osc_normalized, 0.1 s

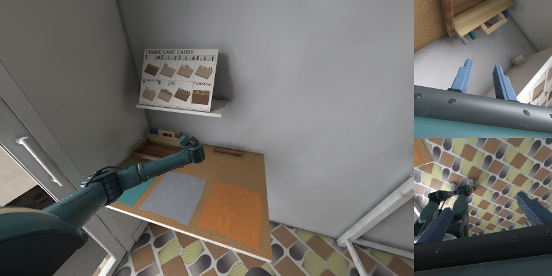R 255 -352 333, 0 1 -100, 0 -100 -1, 110. L 643 320 220, 72 61 -33, -16 61 77, 36. Base. Head 18 33. Camera 114 27 628, 80 26 -55, 31 -95 0

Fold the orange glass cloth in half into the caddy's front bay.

[0.000, 0.000, 0.000, 0.000, 0.000, 0.000, -1.00, -0.050, -0.088, -0.097, -0.250, -0.047, 0.139, 0.34, 0.000, 0.000, 0.000, 0.000, 0.000]
